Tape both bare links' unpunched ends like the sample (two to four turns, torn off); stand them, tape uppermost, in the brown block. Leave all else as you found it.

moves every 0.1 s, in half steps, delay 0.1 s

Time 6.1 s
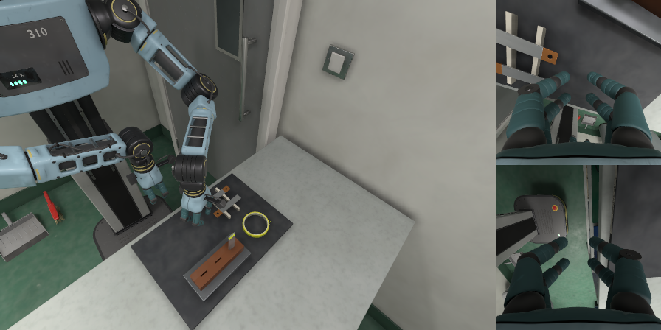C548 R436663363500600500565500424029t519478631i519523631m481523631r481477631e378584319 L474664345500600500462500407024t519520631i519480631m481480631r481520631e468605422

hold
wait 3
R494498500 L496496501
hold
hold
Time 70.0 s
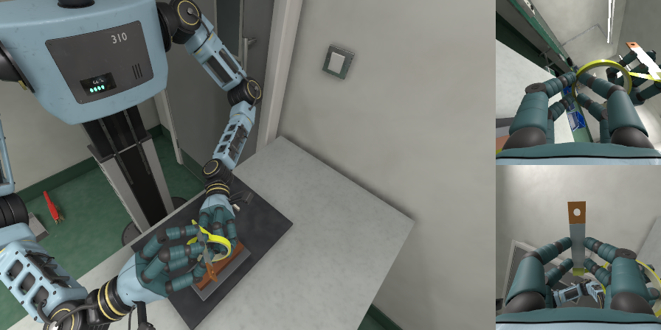C548 R487594292582465545542591493014t519485630i519514629m481515630r481485630e378614311 L497622301509492401442418501000t518507630i519490630m481488632r481505630e507606428

R490514498486504504500 L569446502495488412500i498533476m498531481r498471479
R491516495485506506500 L559436503493488410500i498533476m498531481r498471479
R493516495484508504500 L547428503491488410500i498533476m498531481r498471479
R497518494482510505500 L535422505488488409500i498533476m498531481r498471479
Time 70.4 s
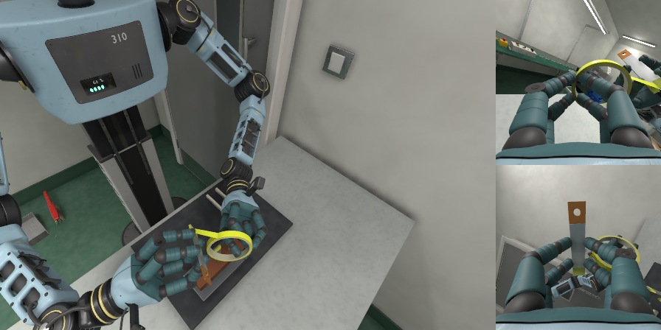C548 R485597291584472545539591484014t519485630i519514629m481515630r481485630e375613310 L509612301510483402408460498000t518507630i519490630m481488632r481505630e512601429

R501518494482512505500 L521418505486488409500i498533476m498531481r498471479
R503518491482514505500 L507416507484486409500i498533476m497531481r498471479e520472499
R507518491484516504500 L491418509484486409500i498533476m497531481r498471479
R510516488486520504500 L476424514482486410500t502481490i498533476m497531481r498471479
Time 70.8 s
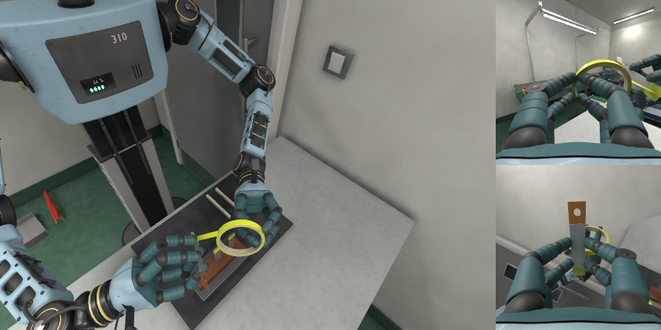C548 R486600290588478542535590472014t519485630i519514629m481515630r481485630e374614310 L513598301505472404401514491000t518507630i519490630m481488632r481505630e515596429

R515514490486522504500 L464432515480486410500i498533476m497531481r498471479
R518512487488524504500 L452440517480488410500i498533476m497531481r498471479
R523510489490526503500 L442454515480488408500i498533476m497531481r498471479
R527508488494528503500 L434466516478488408500i498533476m497531481r498471479
